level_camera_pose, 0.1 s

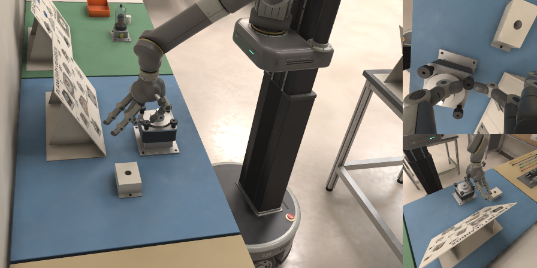R -72 924 1278, 0 100 -1, -87 0 -49, 20, tips 0 -26 158, 30 122 159, 0 18 161, -30 125 157. Base. Camera 1044, 7 59 80, 99 -12 0
R482731570500600499413500451020t500500500i500500500m500500500r500500500 B500500500

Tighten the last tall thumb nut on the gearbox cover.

R482731570500600499405500469004t500513494i500497503m500483489r500493506
